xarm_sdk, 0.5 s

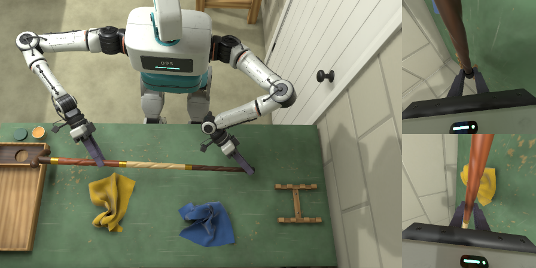R 521 -232 146, 68 49 -54, -59 -8 -81, 26. L 495 363 99, 51 70 -51, -64 -8 -76, 27. Base. Camera 878 144 1413, -37 1 -93, -7 100 3
right.set_servo_cartesian([521.2, -231.7, 145.8, -124.0, 13.7, -63.0])
right.set_gripper_position(172)
left.set_servo_cartesian([494.8, 362.5, 99.4, -123.6, 23.9, -51.3])
left.set_gripper_position(183)
base.move(0.0, 0.0, 0.0)

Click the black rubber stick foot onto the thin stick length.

right.set_servo_cartesian([502.5, -210.4, 112.8, -141.9, 22.6, -69.2])
right.set_gripper_position(0)
left.set_servo_cartesian([465.6, 384.7, 80.6, -141.5, 35.1, -60.4])
left.set_gripper_position(3)
